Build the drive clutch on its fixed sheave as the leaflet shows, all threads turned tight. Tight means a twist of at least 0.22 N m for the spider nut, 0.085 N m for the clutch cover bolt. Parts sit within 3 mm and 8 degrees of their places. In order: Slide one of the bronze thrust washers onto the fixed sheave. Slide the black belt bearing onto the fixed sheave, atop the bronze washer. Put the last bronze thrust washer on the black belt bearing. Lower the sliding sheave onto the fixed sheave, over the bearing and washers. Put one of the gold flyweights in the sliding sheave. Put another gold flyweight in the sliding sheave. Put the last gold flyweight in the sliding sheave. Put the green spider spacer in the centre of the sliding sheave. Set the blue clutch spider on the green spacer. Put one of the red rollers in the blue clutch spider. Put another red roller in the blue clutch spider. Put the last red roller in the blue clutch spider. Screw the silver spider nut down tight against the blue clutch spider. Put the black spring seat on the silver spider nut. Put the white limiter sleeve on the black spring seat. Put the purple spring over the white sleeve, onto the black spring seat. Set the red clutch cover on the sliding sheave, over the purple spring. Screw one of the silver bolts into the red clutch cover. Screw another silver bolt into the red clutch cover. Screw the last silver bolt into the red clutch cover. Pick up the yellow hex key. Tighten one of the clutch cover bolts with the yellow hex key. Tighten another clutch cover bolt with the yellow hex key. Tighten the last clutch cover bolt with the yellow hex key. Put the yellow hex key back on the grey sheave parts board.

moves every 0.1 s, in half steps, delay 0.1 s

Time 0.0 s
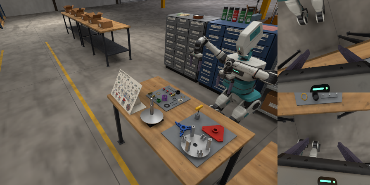C534 R640699656500600500463500593128e677645721 L683714569500600500537500407128e738659520

hold
R500496500 L500496500
R500488500e500488500 L500488500e500488500
R500476500e500474500 L500476500e500476500
R500466500e500464500 L500466500e500464500
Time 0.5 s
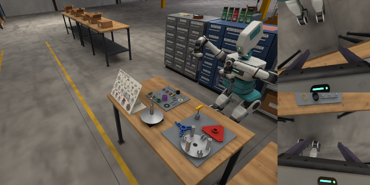C534 R640697656500600500463500593128e677644721 L683712569500600500537500407128e738658520

R500458500e500460500 L500458500e500460500
R500448500e500456498 L500450500e500456502
R500450500e500456498 L500450500e500456502
R500458500e500458500 L500456500e500458500
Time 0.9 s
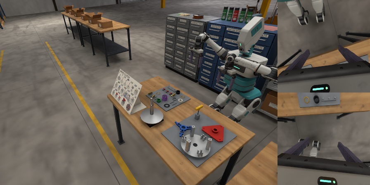C534 R640687656500600500463500593128e677635720 L683702569500600500537500407128e738649521

R500462500e500460500 L500460500e500458500
R500460500e500460500 L500460500e500460500
R500458500e500460500 L500460500e500460500
R500458500e500458500 L500460500e500460500
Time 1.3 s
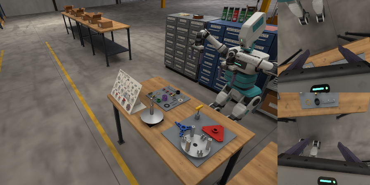C534 R640678656500600500463500593128e677626720 L683693569500600500537500407128e738640521

R500460500e500458500 L500458500e500458500
R500460500e500458500 L500460500e500458500
R500460500e500460500 L500460500e500460500
R500462500e500462500 L500462500e500462500
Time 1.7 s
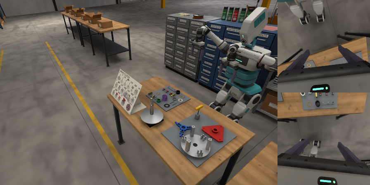C534 R640669656500600500463500593128e677617720 L683683569500600500537500407128e738631521

R500462500e500462500 L500462500e500462500
R500462500e500460500 L500462500e500460500
R500460500e500460500 L500460500e500460500
R500462500e500460500 L500462500e500460500
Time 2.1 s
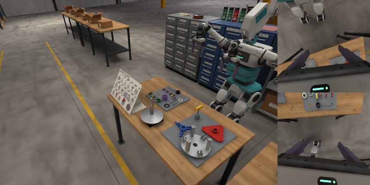C534 R640660656500600500463500593128e677608720 L683675569500600500537500407128e738622521

R500468500e498462502 L500468500e500462498
R500478500e498468504 L500478500e500470498
R500490500
L500498500
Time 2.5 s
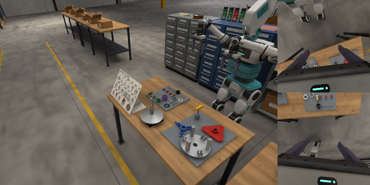C534 R640654656500600500463500593128e676600721 L683669569500600500537500407128e738614520

hold
hold
hold
hold
L498500500
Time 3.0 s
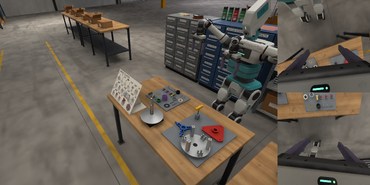C534 R640654656500600500463500593128e677599721 L683669569500600500537500407128e738614520

L494502499500498504500
L486502498501494508500
L475504497501490512500
L466504498502486518500
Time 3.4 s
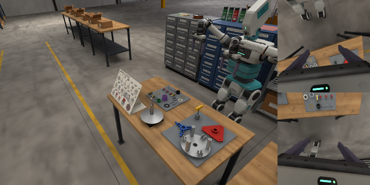C534 R640654656500600500463500593128e677599721 L680669569496600501540502408128e739614520

L457504497503484524500
L449502496505482528500
L441498495508482531500e517504488
L433492496508480535500e517504488
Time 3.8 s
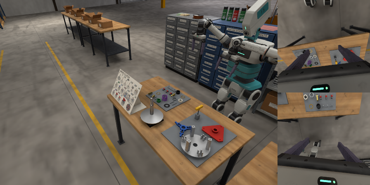C534 R640654656500600500463500593128e677599721 L668670568474597502551515415128e741616518

L429484496511480539500e520506485
L427478497515482543500e520510485
L425468497518484546500e524512483
L428456501518486550500e526512483
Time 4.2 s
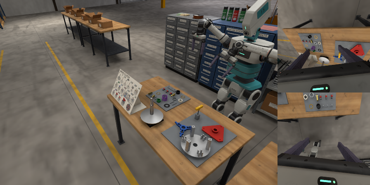C534 R640654656500600500463500593128e677599721 L654666567449586505554537424128e744617515

L432442504520490552500e528512483
L438432507521498554500e534514480
L451424510519504556500e536516480
L465418514515512555500e538518479
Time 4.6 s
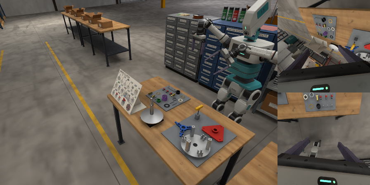C534 R640654656500600500463500593128e676599721 L640653568420558513537566435128e750619512

L482418518510518553500e538518481
L499424522504524550500e540516483
L515434528496530547500e541516485
L530444535487534544500e537518488
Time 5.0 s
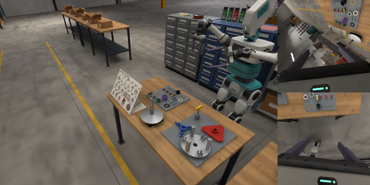C534 R640654656500600500463500593128e676599721 L637636573407522529498577436128e758623508

L543456541479536541500e537516488
L556472548470540540500e535516490
L567488554460546539500
L575504558448548540500e524508497
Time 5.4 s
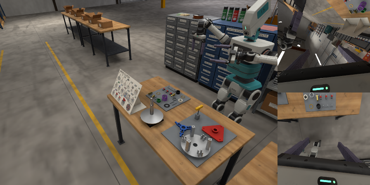C534 R640654656500600500463500593128e676599721 L648628583416502554457557430128e767626505

L581522557439550544500
L582544549431552543500
L578558533425554545500
L572570516423554543500e500496500
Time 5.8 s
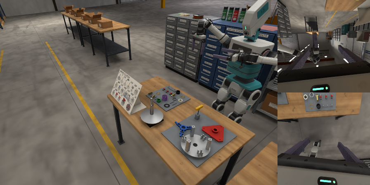C534 R640654656500600500463500593128e676599721 L666634594440512579420503440128e772627505

L566580494422552541500
L559584471422550539500
L551584452423550533500
L542580433427548527500
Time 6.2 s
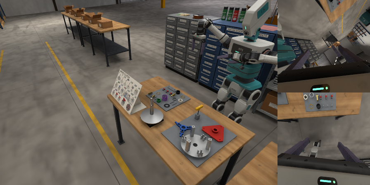C534 R640654656500600500463500593128e676599721 L680652591464546581413453488128e772626505

L536574417432546520500
L533562407435542516500e494494503
L530552400439540509500
L528540396442536505500
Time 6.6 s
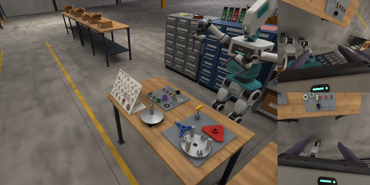C534 R640654656500600500463500593128e676599721 L688667572479578558426448543128e772624505

L526528396448532500500
L524518400453526497500
L523510409457522495500
L523502419463520494500
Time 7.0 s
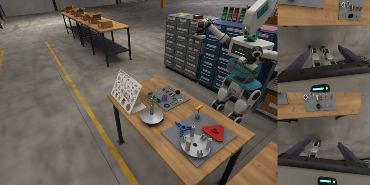C534 R640654656500600500463500593128e677599721 L694673549489595529439471574128e771623506

L520496427469518494500e494498501
L517494438473514493500e492500501
L516494450479510492500
L514494462483506494500
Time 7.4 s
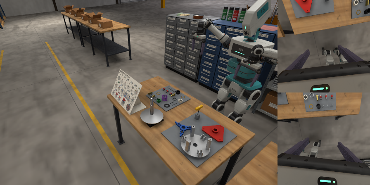C534 R640654656500600500463500593128e677599721 L699673534497600508448492585128e771622506

L509494473487504495500
L504496483494502497500
hold
hold
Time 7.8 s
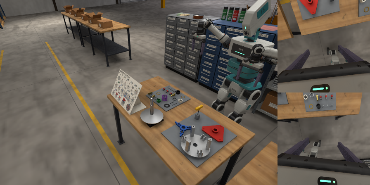C534 R640654656500600500463500593128e677599721 L700672528500600500450500587128e771621506

hold
B500500499
B500500493
B500500484
B500500475
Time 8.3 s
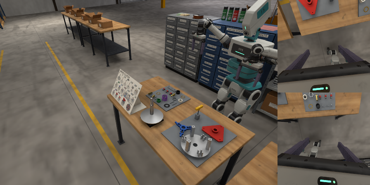C534 R641654658500600500465500594128e677599721 L699672529500600500451500587128e769621506

R500500502 B500500467
R500500502 B500500458
R500500502 L500500502500502500500 B500500450
L498500502 B500500444
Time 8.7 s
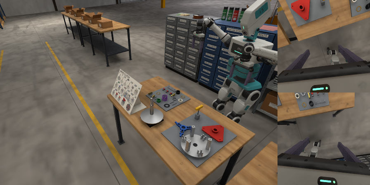C534 R643654672500600500475500597128e686599730 L687672538500600500461500592128e756621507

R500500502 B500500438
B500500432
B500500427
B500500424
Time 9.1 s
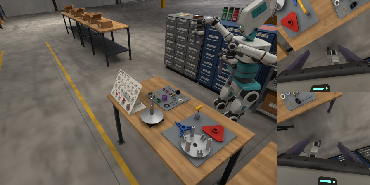C534 R652654696500600500495500600128e704600744 L668672556500600500481500598128e730621511

B500500422
B500500421
B500500420
B500500421
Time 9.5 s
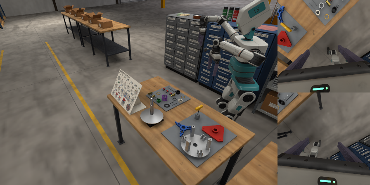C534 R669654722500600500519500598128e731600756 L650672582500600500505500600128e701621524

B500500423
B500500426
B500500430
B500500434
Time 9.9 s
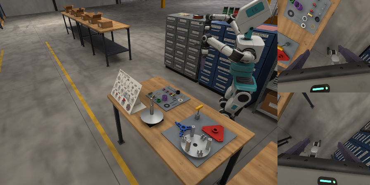C534 R691654743500600500542500591128e759600761 L640672611500600500529500596128e675621543

B500500440
B500500447
B500500454
B500500462
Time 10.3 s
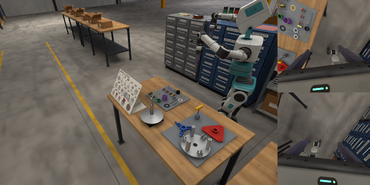C534 R710654755500600500557500582128e782600760 L636672634500600500545500589128e658621562

L500500498 B500500470
B500500479
R498500498 B500500488
L500500498
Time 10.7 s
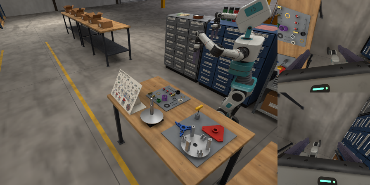C534 R720654759500600500564500577128e793600758 L636672645500600500553500585128e651621572

B504500500
B509500501
B515500500
B521500500
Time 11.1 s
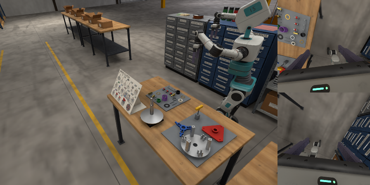C534 R718654760500600500564500577128e792599759 L635672646500600500553500585128e649621574

B526500500
B530500500
B535500500
B540500500
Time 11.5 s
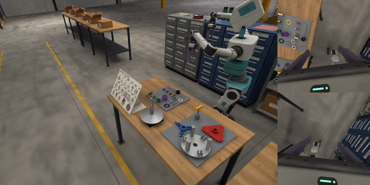C534 R708654768500600500564500577128e784599766 L625672654500600500553500585128e641621581

B544500500
B548500500
B552500501
B556500501
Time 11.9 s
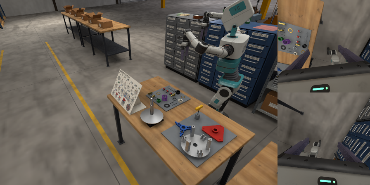C534 R690654783500600500564500577128e764599782 L607672669500600500553500585128e621621597

B559500500
B562500500
B565500500
B568500500
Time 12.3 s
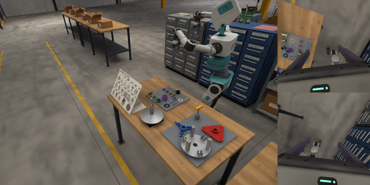C534 R672654798500600500564500577128e749599795 L589672684500600500552500585128e606621610

B569500501
B570500501
B572500500
B573500500
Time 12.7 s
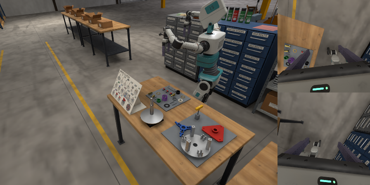C534 R648654818500600500564500577128e725599815 L565672703500600500552500585128e583621629

B573500501
B572500501
B572500500
B571500500
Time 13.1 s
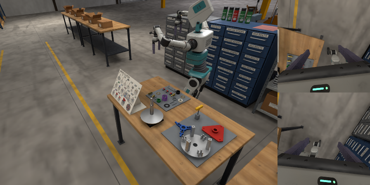C534 R623654838500600500564500577128e700599835 L540672724500600500552500585128e558621649

B570500500
B569500500
B567500501
B564500501
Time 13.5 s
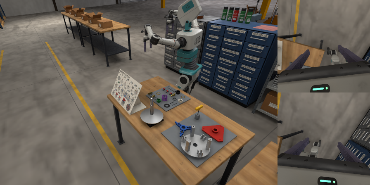C534 R599654858500600500564500577128e676599855 L516672744500600500552500585128e533621669

B561500500
B558500500
B554500500
B551500500
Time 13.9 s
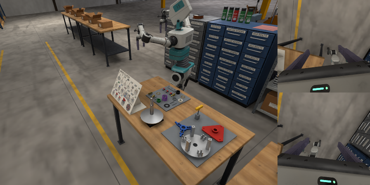C534 R578654875500600500563500577128e654599873 L495672760500600500552500585128e512621687

B547500500
B543500501
B538500501
B533500500
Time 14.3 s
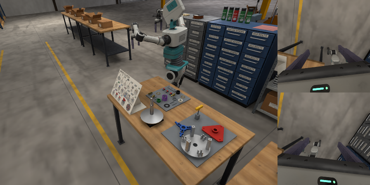C534 R562654888500600500563500577128e638599886 L479672773500600500552500585128e496621700

B528500500
B523500500
B518500500
B513500500
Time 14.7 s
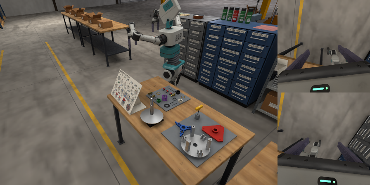C534 R553654896500600500563500577128e628599895 L470672781500600500552500585128e486621708

B508500500
B503500501
B503500505
B506500512
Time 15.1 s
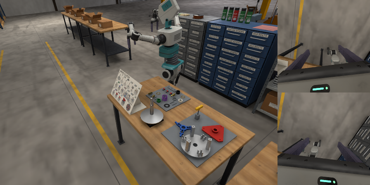C534 R550654897500600500563500578128e624599897 L468672782500600500552500586128e483621711

B511500520
R496502500 L498502500500498500500 B515501528
L498500498 B519501536
R498500498 B523501542
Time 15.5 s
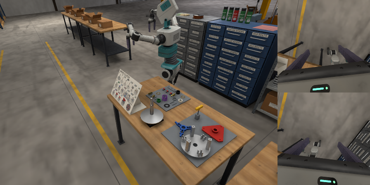C534 R538654897500600500558500582128e614599901 L464672776500600500545500589128e484621706

B527501549
B529501555
R496500500 L500502498 B532502560
B535502565
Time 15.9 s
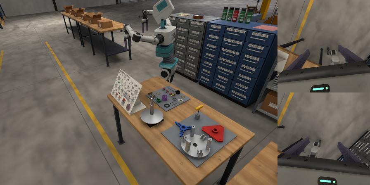C534 R510654893500600500544500590128e586599908 L456672762500600500530500595128e487621697

B537502570
B539503573
B540503576
B541503579
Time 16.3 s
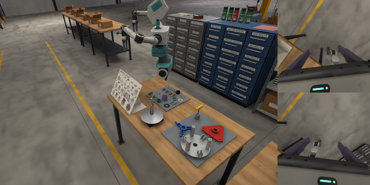C534 R473654880500600500523500597128e545599912 L450672740500600500509500600128e493622684

R500500498 B543503581
B543503581
B543503581
B543504581
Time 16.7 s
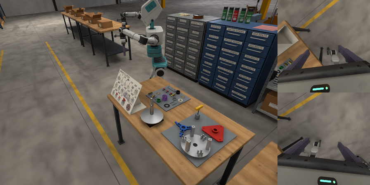C534 R436654856500600500499500600128e499599905 L448672715500600500484500599128e504622671

B542504580
B541503577
B540502574
B538502571
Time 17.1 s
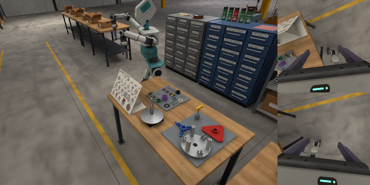C534 R407654824500600500474500597128e455599886 L452672690500600500460499592128e518622661

B535502567
B532502562
B530502557
B527501551
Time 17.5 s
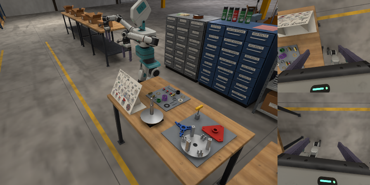C534 R389654793500600500455500590128e423599863 L461672671500600500443500582128e531622655

R500500502 B524501544
B520501538
B516501531
L500500500 B512500523
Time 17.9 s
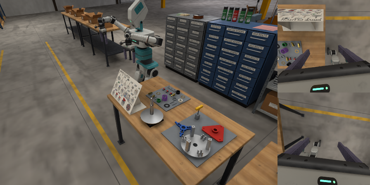C534 R381654771500600500444500583128e404599844 L468672659500600500432500574128e540622653

L498500502 B508500515
R500500504 L496498502 B504500508
hold
hold
